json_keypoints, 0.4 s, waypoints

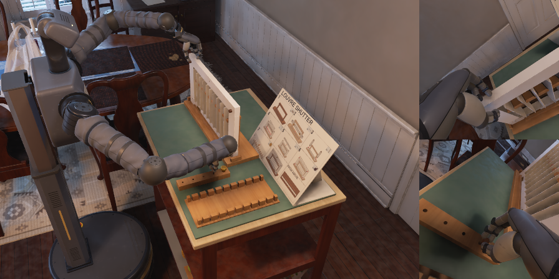R 524 -321 68, 0 -1 -100, 4 100 -1, 5, tips 15 36 123, 24 56 125, 6 56 125, -9 41 58, -21 40 53. L 632 161 318, 5 -1 -100, -100 0 -5, 17, tips 15 -23 124, 15 -67 124, 6 -43 74, -10 -40 66, -21 -39 59. Base. Camera 47 -1435 1191, 30 72 -63, 92 -39 -1
{"right": {"points": [524.2, -320.2, 188.2, 523.7, -333.4, 68.3, 524.7, -308.4, 68.1], "thumb": [15.4, 36.3, 123.5], "index": [23.6, 56.1, 124.7], "middle": [6.3, 56.5, 125.1], "ring": [-9.4, 40.8, 57.5], "little": [-21.2, 40.3, 52.7]}, "left": {"points": [626.3, 162.1, 437.5, 613.4, 161.4, 316.7, 650.4, 161.5, 318.5], "thumb": [15.2, -23.2, 124.4], "index": [15.5, -67.1, 124.4], "middle": [6.1, -43.4, 74.4], "ring": [-10.0, -40.3, 65.9], "little": [-21.5, -39.1, 59.4]}, "base": [0.0, 0.0, 0.000]}

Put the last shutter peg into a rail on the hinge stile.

{"right": {"points": [508.2, -249.0, 203.8, 529.9, -266.2, 86.6, 529.0, -246.3, 85.2], "thumb": [16.2, 46.8, 120.6], "index": [22.1, 52.0, 123.3], "middle": [5.9, 51.6, 123.2], "ring": [-10.4, 41.8, 56.5], "little": [-21.2, 41.3, 50.7]}, "left": {"points": [632.2, 163.1, 418.6, 612.5, 163.5, 298.6, 652.3, 163.6, 298.7], "thumb": [15.3, -23.6, 124.8], "index": [15.4, -72.9, 126.3], "middle": [6.1, -43.6, 73.9], "ring": [-10.0, -40.3, 66.0], "little": [-21.2, -39.1, 59.5]}, "base": [-0.1, 0.0, 0.000]}
